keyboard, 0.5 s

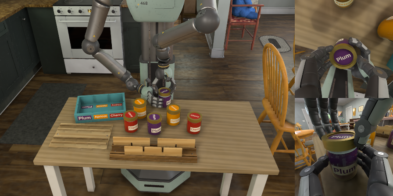R 83 860 1292, 80 8 -59, -59 0 -80, 63, tips 0 -43 145, 23 37 147, 0 38 147, -23 39 147. L 82 800 1293, 4 100 0, -99 4 -13, 65, tips 0 40 144, 23 -34 146, 0 -43 147, -23 -36 147. Base. Camera 1703, -1 55 84, 100 2 0

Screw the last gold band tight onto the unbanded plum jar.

R> x15 L> d1 f1 w2 e57 x15
